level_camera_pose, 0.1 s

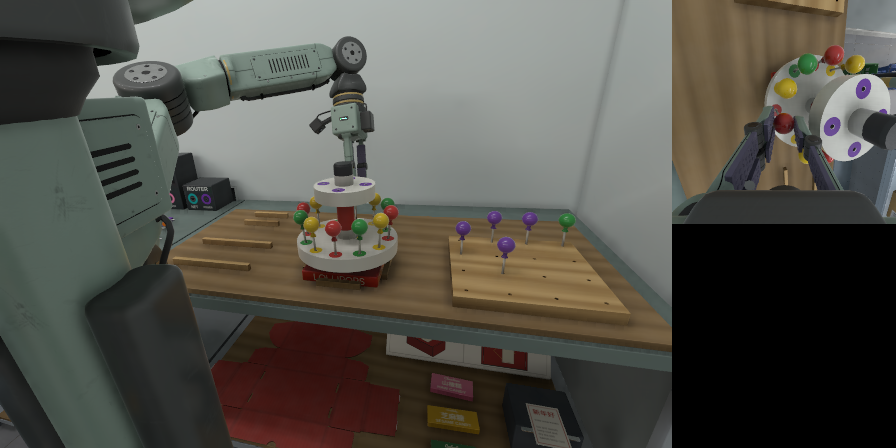R 27 179 663, 2 94 -33, -30 -31 -90, 24. Base. Camera 335, -2 38 93, 100 6 0
R507545416502594467470469410024 B500500500

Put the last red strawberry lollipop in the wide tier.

R507546416502595467470470410020
